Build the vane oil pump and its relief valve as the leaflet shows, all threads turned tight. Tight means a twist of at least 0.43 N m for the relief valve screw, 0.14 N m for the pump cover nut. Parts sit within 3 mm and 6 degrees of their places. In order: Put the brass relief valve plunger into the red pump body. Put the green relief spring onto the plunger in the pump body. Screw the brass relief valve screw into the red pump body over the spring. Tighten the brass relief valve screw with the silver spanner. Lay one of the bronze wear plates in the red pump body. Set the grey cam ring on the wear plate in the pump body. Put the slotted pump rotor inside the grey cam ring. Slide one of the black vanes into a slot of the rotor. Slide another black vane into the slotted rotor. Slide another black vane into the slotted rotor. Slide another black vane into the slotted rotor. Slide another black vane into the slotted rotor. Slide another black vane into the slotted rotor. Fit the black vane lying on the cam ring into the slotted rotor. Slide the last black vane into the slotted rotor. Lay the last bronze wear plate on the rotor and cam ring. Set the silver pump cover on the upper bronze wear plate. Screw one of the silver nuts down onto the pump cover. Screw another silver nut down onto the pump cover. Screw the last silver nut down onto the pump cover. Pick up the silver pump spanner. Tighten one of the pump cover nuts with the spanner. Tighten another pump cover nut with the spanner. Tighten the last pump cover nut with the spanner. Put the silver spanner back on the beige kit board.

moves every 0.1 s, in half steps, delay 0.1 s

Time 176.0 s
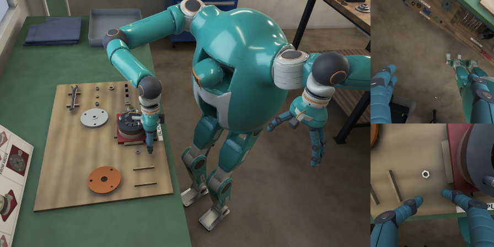C545 R483697419500599488497512599052t500475646i512524647m488564646e447638491 L584641378500600500435500576126t500575645i512426647m488426647e655595396

R501494496
R501486498
R500478500
R500476500
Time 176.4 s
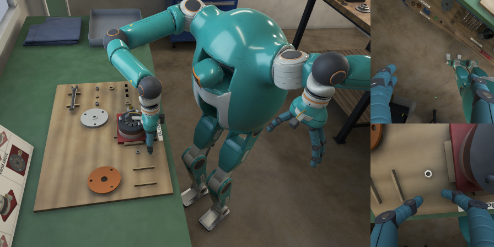C545 R484695418500599487497513599052t500475646i512524647m488564646e447637490 L584641378500600500435500576126t500575645i512426647m488426647e655595396

R500478500
R500486500
hold
hold
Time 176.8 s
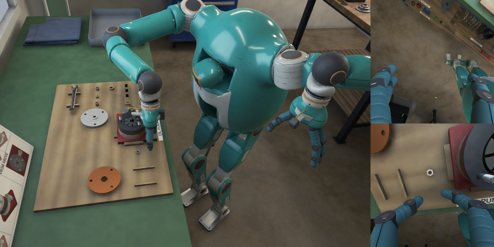C545 R484691418500599487497513599052t500475646i512524647m488564646e447635490 L584641378500600500435500576126t500575645i512426647m488426647e655595396

R500468500
R500442500
R500456500
hold
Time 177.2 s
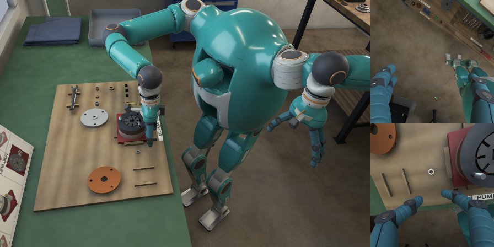C545 R483683418500599487497513599052t500475646i512524647m488564646e447631490 L584641378500600500435500576126t500575645i512426647m488426647e655595396

R500500500
hold
Ri500501500
Rt500493502i500508502m500502500
Rt500477505i500523504m500505501
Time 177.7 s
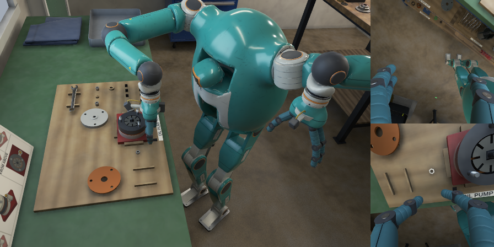C545 R484683418500599487497513599052t500474646i512524647m488564646e447631490 L584641378500600500435500576126t500575645i512426647m488426647e655595396

Rt500462503i500537502m500508500
Rt500458498i500538499m500508500
Rt500472496i500528497
Rt500483496i500518496
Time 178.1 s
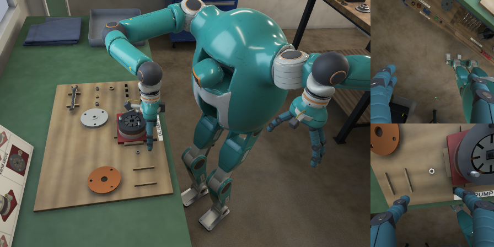C545 R484683418500599487497513599115t500435649i512561650m488573646e447631490 L584641378500600500435500576126t500575645i512426647m488426647e655595396

hold
hold
R499474502500512500500t500504499i500497499m500495500
R501450504502528501500t500513500i500488500m500488500
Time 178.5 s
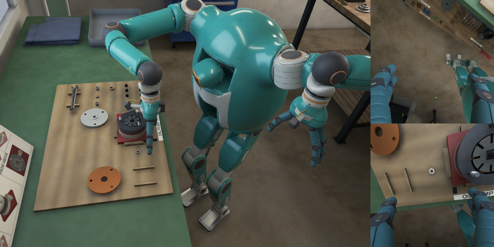C545 R484683418500599488498512599126t500424646i512574647m488574646e447630490 L584641378500600500435500576126t500575645i512426647m488426647e655595396

R502460507502554501500i500488500m500488500
R503488511502580499500t500510500i500488500m500489500
R503500513502590499500t500507500i500489500m500489500
R505498514502594499500t500506500i500489500m500489500
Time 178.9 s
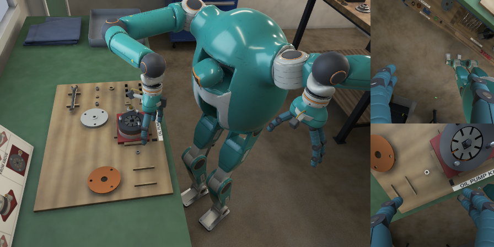C545 R484676420496599490542511590104t500438646i512559647m488560647e447628488 L584641378500600500435500576126t500575645i512426647m488426647e655595396

R505498514502594499500t500505499i500489500m500489500
R503500513503592497500t500506499i500489498m500489499e503498495
R503502513501592496500t500507499i500488494m500489495
R501500513501594496500t500508500i500488489m500488490e501496498
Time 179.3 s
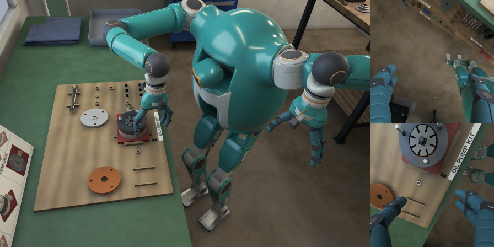C545 R485676423493600496590508543084t500445646i512546646m488547646e448627487 L584641378500600500435500576126t500575645i512426647m488426647e655595396

R503500513501594496500t500509500i500487486m500486485e497480503
R502500515501594496500t500509496i500489489m500488488e497480505
R502500515499594496500t500509493i500489494m500489493e496494509
R502502515499592496500t500509490i500490498m500490498
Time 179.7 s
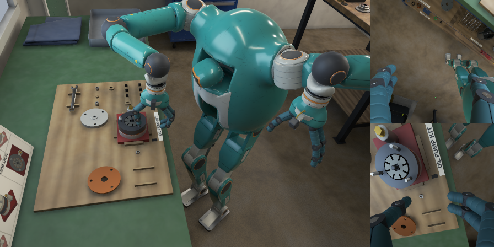C545 R485676426494600501597506476057t500456644i512530632m488530632e448625488 L584641378500600500435500576126t500575645i512426647m488426647e655595396

R501500513497592497500t500512487i500489499m500488499
R501500513497594497500t500511490i500494499m500495499
R502500515497596497500t500509494i500495500m500495500
R502502515498594499500t500506498i500497500m500497500
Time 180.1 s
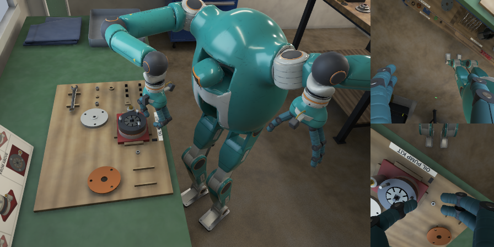C545 R486676429498600501559502420033t500469630i512520630m488520630e446627491 L584641378500600500435500576126t500575645i512426647m488426647e655595396

R503508511496586499500t500506500
R502518509496576499500t500508500
R500532506499548498500
R501544504t500505500
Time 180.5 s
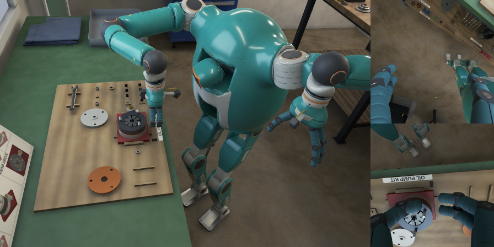C545 R486679431499600500505500400023t500477630i512518630m488518631e445630493 L584641378500600500435500576126t500575645i512426647m488426647e655595396

R501552502500502500500t500500499i500499499m500499499e499522504
R500556500t500503497i500496498m500496498
R500560500t500501500i500499500m500499500
R500556500t500504499i500497499m500497499
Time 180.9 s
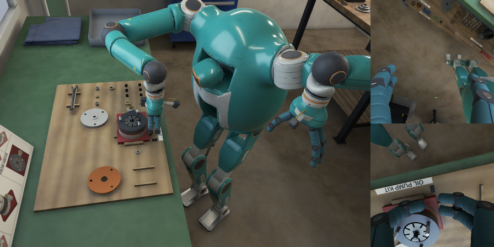C545 R486690432500600500501500400018t500481628i512516629m488516629e445636494 L584641378500600500435500576126t500575645i512426647m488426647e655595396

R500534500t500500501i500502501m500502501
Rt500500501i500502501
hold
R500500500
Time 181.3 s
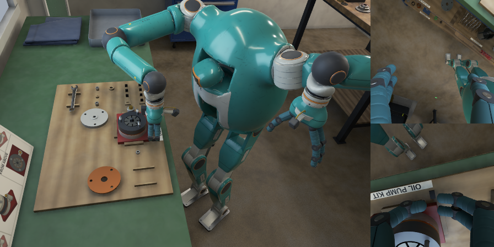C545 R486696432500600500502500400018t500482629i512517630m488517630e445638494 L584641378500600500435500576126t500575645i512426647m488426647e655595396

R500502500
R500516500
R498528499501502498500
R498530499
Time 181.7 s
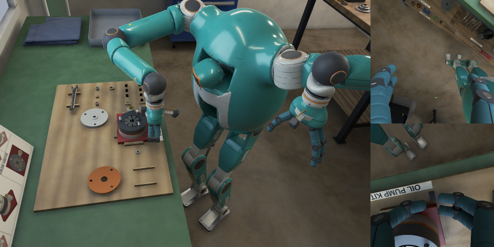C545 R486699432500600500501500400018t500481629i512517630m488517630e446640494 L584641378500600500435500576126t500575645i512426647m488426647e655595396

R500526500500502500500
R501520498
R500516500
R500510500
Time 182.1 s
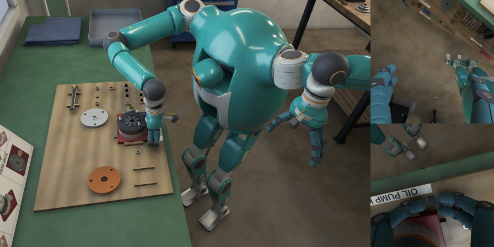C545 R486704432500600500500500400018t500481629i512517630m488517630e446643494 L584641378500600500435500576126t500575645i512426647m488426647e655595396

hold
hold
Rt500505500i500496500m500496500
Ri500495500
Rt500505500m500495500
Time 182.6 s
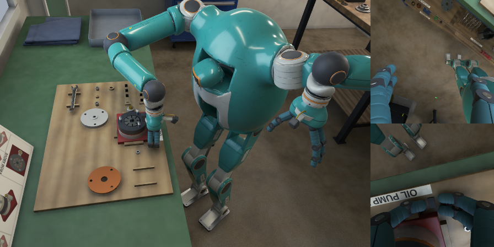C545 R486704432500600500500500400013t500485629i512515630m488515630e446643494 L584641378500600500435500576126t500575645i512426647m488426647e655595396

Rt500504500i500495500m500495500
Ri500495500m500495500
Rt500503500i500495500m500495500
Rt500499500i500498500m500501500
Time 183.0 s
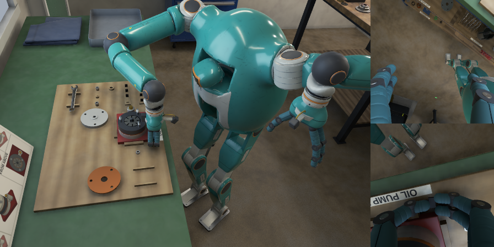C545 R486704432500600500500500400006t500488630i512510631m488511631e446643494 L584641378500600500435500576126t500575645i512426647m488426647e655595396

Rt500501499i500499499m500499499
Rt500503497i500498498m500498498
Rm500497498
Rt500504498i500497498m500496498
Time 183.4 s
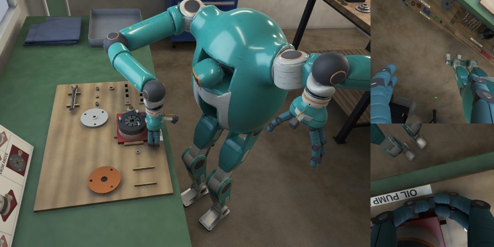C545 R486704432500600500500500400006t500488629i512511631m488511630e446643494 L584641378500600500435500576126t500575645i512426647m488426647e655595396

hold
hold
R500492500
R500486500
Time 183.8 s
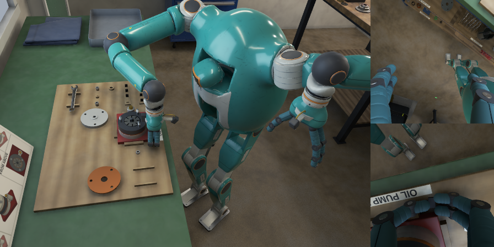C545 R486704432500600500500500400005t500488629i512511631m488511630e446643494 L584641378500600500435500576126t500575645i512426647m488426647e655595396

R500482500
R499482502
R500482500t500503498m500498499
R498484499t500502499i500497499
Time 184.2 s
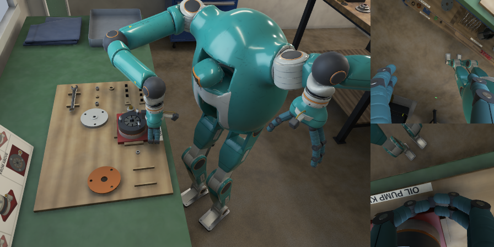C545 R486700432500600500500500400005t500488629i512510630m488510630e446641494 L584641378500600500435500576126t500575645i512426647m488426647e655595396

R498490499
R500496500
hold
hold
R500466500
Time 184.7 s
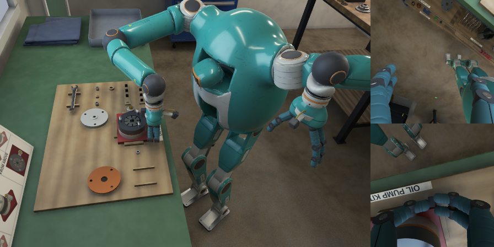C545 R486699432500600500500500400005t500487630i512510631m488510630e446640494 L584641378500600500435500576126t500575645i512426647m488426647e655595396

R500430500
R499420498500502500500
R500432494500506500500
R498462485500518500500
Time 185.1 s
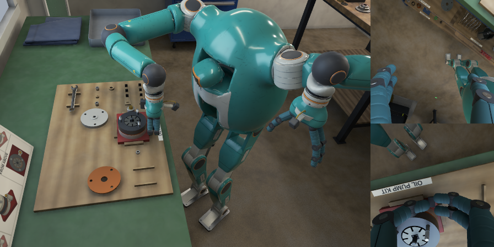C545 R486686431500600500499500400005t500487630i512510631m488510630e445632493 L584641378500600500435500576126t500575645i512426647m488426647e655595396

R498490475500530500500
R499508471500536500500
R498512468500538500500e511500480
R497512470500538500500
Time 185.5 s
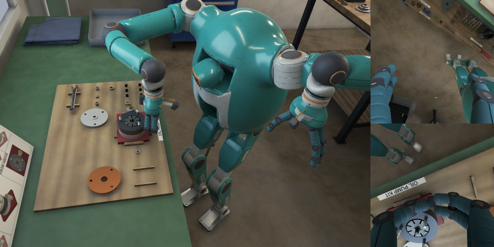C545 R486683426500600500478500403005t500487630i512510631m488510630e447632489 L584641378500600500435500576126t500575645i512426647m488426647e655595396

R498512468500538500500
R497514470500536500500
R497514470499536502500
R497512470498536501500
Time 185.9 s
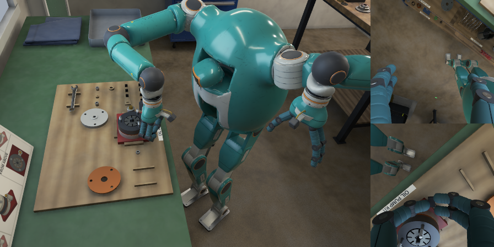C545 R485686420500600500452500412005t500487630i512510631m488510630e450633484 L584641378500600500435500576126t500575645i512426647m488426647e655595396

R498512468498536499500
R497512470500536500500
R497512470500538500500
R498512468499538502500
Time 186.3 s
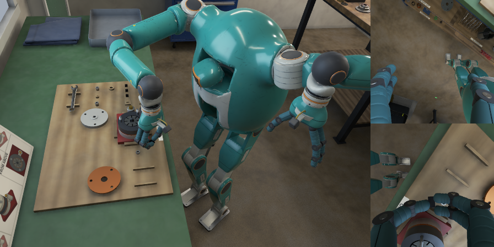C545 R484689413500600500430500429005t500487630i512510631m488510630e454635480 L584641378500600500435500576126t500575645i512426647m488426647e655595396

R498512468499536502500
R497512470500536500500
R497512470498536499500
R498514468498536499500
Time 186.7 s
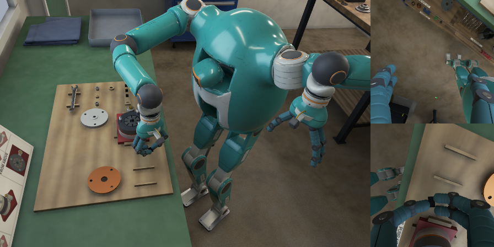C545 R484691407500600500413500451005t500487630i512510631m488510630e458636475 L584641378500600500435500576126t500575645i512426647m488426647e655595396

R497514470500536500500
R498516475499534502500
R499518479499528502500t500503498m500499500
R499524487500516500500e513504489
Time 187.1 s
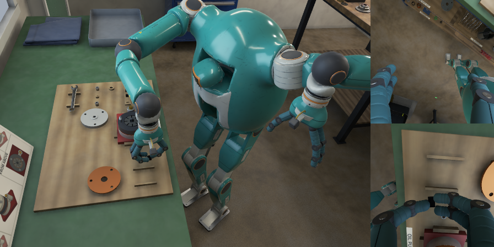C545 R483695401499600500403499475005t500487630i512510631m488510630e462638471 L584641378500600500435500576126t500575645i512426647m488426647e655595396

R500528494
R501518498t500502499
hold
Rt500502498i500497498
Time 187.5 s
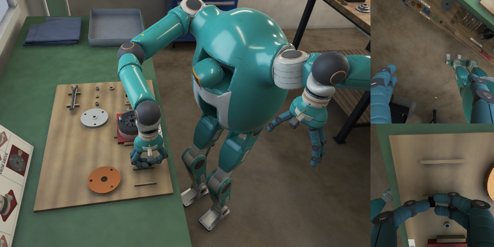C545 R483699399499600500402499479005t500488629i512510631m488510631e463639471 L584641378500600500435500576126t500575645i512426647m488426647e655595396

Rt500503498m500498500
hold
R498504499
R498508499
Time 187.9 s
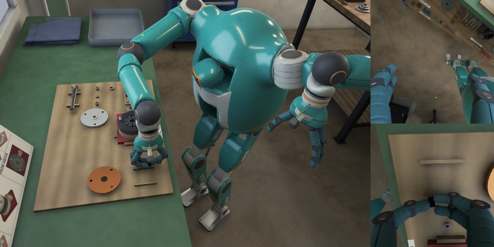C545 R483699399499600500402499479005t500487629i512510631m488510631e463639471 L584641378500600500435500576126t500575645i512426647m488426647e655595396

R500510500
R499510502500502500500
R499508502
R498508501
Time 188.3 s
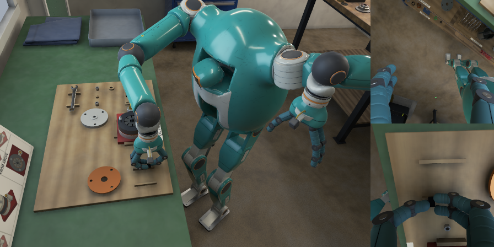C545 R483701400499600500402499480005t500487629i512510631m488510631e463640471 L584641378500600500435500576126t500575645i512426647m488426647e655595396

R498504499498500499500
R500502500
hold
hold
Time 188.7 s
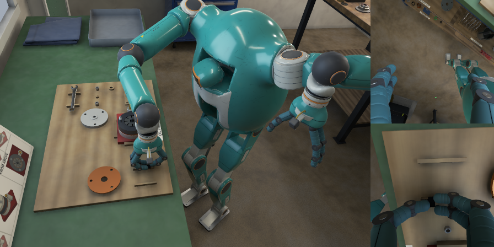C545 R483702400500600499402499480005t500487629i512510631m488510631e463641472 L584641378500600500435500576126t500575645i512426647m488426647e655595396

Rt500502499
Rt500501500i500499500m500499500
Rt500499500i500501500m500501500
Rt500498500i500502500m500503500
Rt500496500i500504500m500504500
Rt500494500i500507500m500507500
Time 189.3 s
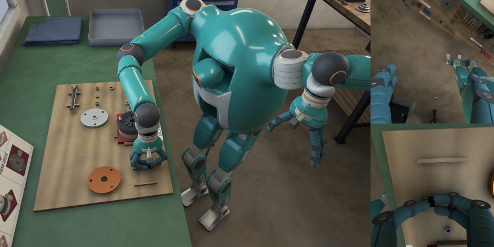C545 R483702400500600499402499480008t500486629i512511631m488512631e463641472 L584641378500600500435500576126t500575645i512426647m488426647e655595396

Rt500496500
Ri500504500m500504499
Rt500499500
hold
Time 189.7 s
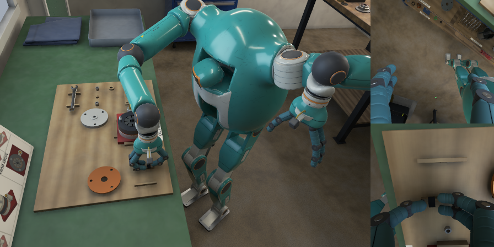C545 R483702400500600499402499480018t500482629i512517631m488518631e463641472 L584641378500600500435500576126t500575645i512426647m488426647e655595396

R500498500
R500490500
R500480500
R500476500
R500478500
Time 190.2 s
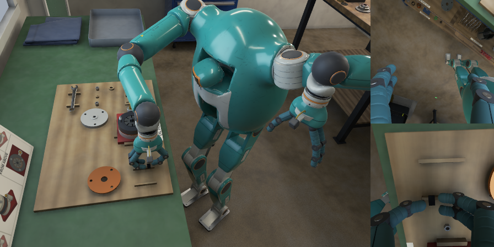C545 R483699400500600499402499480019t500481629i512517631m488518630e463639472 L584641378500600500435500576126t500575645i512426647m488426647e655595396

R500478500
R500478500
R500486500
hold
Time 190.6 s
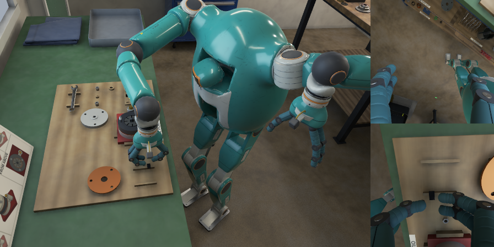C545 R483695400500600499402499480019t500481629i512517631m488518630e462637472 L584641378500600500435500576126t500575645i512426647m488426647e655595396

hold
Rt500501507i500492503m500492503
Rt500508509m500498504
Ri500494503m500500504
Rt500513503i500500504m500505505
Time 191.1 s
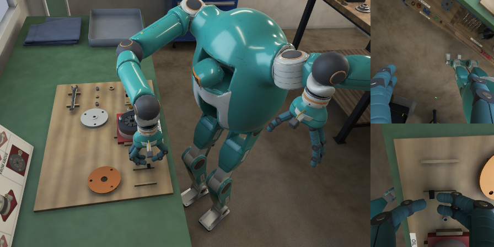C545 R483695400500600499402499480011t500484636i512512634m488514634e462637472 L584641378500600500435500576126t500575645i512426647m488426647e655595396

Rt500514500i500503505m500505505
Ri500504505m500505505
Rt500506500i500504505m500505505
Ri500505504m500505504
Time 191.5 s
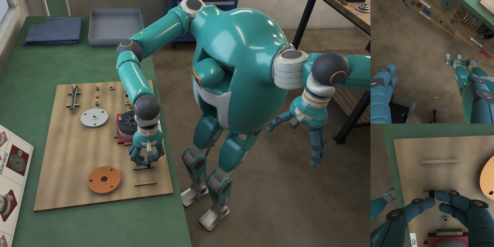C545 R483695400500600499402499480001t500499638i512515639m488520639e462637472 L584641378500600500435500576126t500575645i512426647m488426647e655595396

Ri500505504m500505504
Rt500498502i500505504m500506504
Rt500496504i500505504m500506504
Rt500495505i500505503m500505503
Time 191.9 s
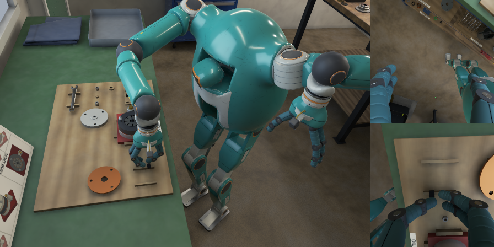C545 R483695400500600499402499480008t500499639i512521644m488527645e462637472 L584641378500600500435500576126t500575645i512426647m488426647e655595396

R500500500500496500500t500495504i500503502
R499498504491472502500
R497496510482446506500
R496496515479434509500t500499501
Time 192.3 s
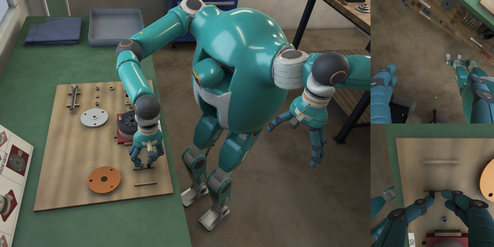C545 R483694400499600495406497467017t500493644i512525646m488531647e459638475 L584641378500600500435500576126t500575645i512426647m488426647e655595396

R498496516477432509500e459498545
R498496514478434507500e461498546
R496496514480434507500e465502547
R496496514480432507500e469506550
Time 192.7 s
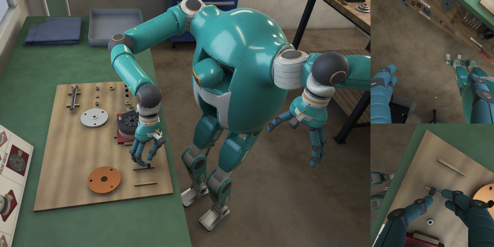C545 R482693403499597478433483427018t500493645i512525647m488531647e451638485 L584641378500600500435500576126t500575645i512426647m488426647e655595396

R496496514480436507500e473506547
R498498508486460505500
R499500502496486501500
hold
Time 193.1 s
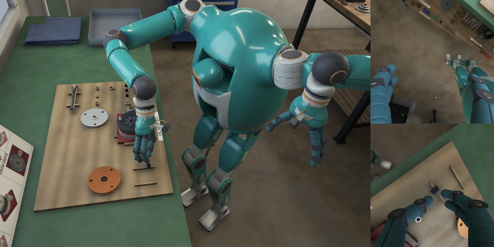C545 R482693405505594467465471411018t500493645i512525647m488531647e447639491 L584641378500600500435500576126t500575645i512426647m488426647e655595396

hold
R498508491
R498516485501498498500
R498518485
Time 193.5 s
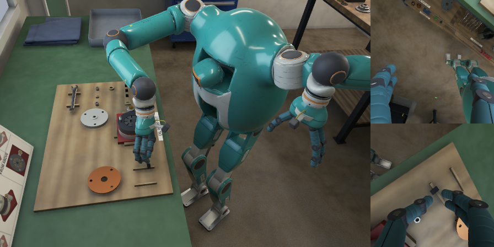C545 R482694403506594467465471411018t500493645i512525647m488531647e448640490 L584641378500600500435500576126t500575645i512426647m488426647e655595396

R499514487502500501500
R500512494
R501508498500500500500
R500508500
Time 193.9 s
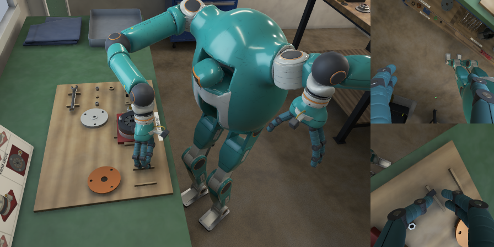C545 R482697401506595468465472411018t500493645i512525647m488531647e449641488 L584641378500600500435500576126t500575645i512426647m488426647e655595396

R500506500
R500506500
R500506500
R499508502
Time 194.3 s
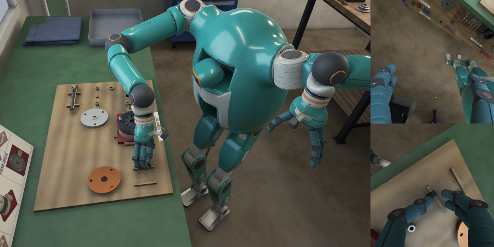C545 R482698401506595468465472411018t500493645i512525647m488531647e449642489 L584641378500600500435500576126t500575645i512426647m488426647e655595396

R499506502
R498508501
R497506503
R497506503t500498501
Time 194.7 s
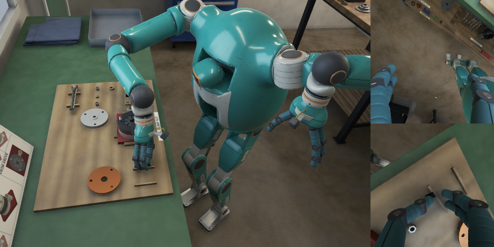C545 R481699402507595468465472411017t500493644i512525647m488531647e449642489 L584641378500600500435500576126t500575645i512426647m488426647e655595396

R497506503
R497504505t500497501
R499504504t500496502
Rt500497501
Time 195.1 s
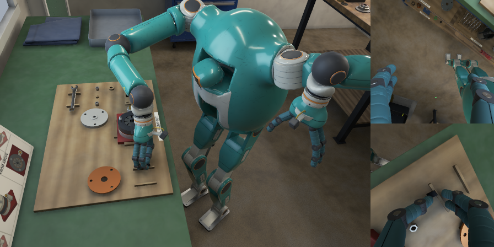C545 R481700403507595468465472411018t500492645i512525647m488531647e449643490 L584641378500600500435500576126t500575645i512426647m488426647e655595396

R501502498t500499501
R501502496
R502502494t500500501
hold
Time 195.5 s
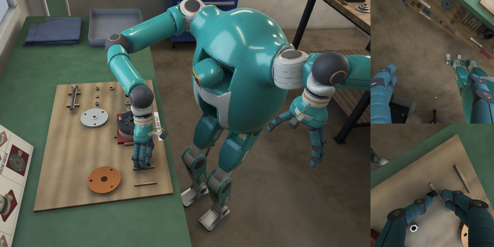C545 R481699403506595468465472411018t500492645i512525647m488531647e449643490 L584641378500600500435500576126t500575645i512426647m488426647e655595396

R502502494t500499500
Rt500499500
R501502496
Rt500498500
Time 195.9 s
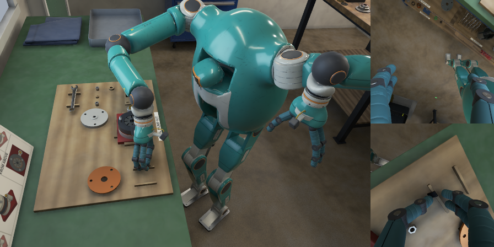C545 R481700402506595468465472411018t500493645i512525647m488531647e449643489 L584641378500600500435500576126t500575645i512426647m488426647e655595396

hold
Rt500497501
R501500498
Rt500497502
Rt500498502
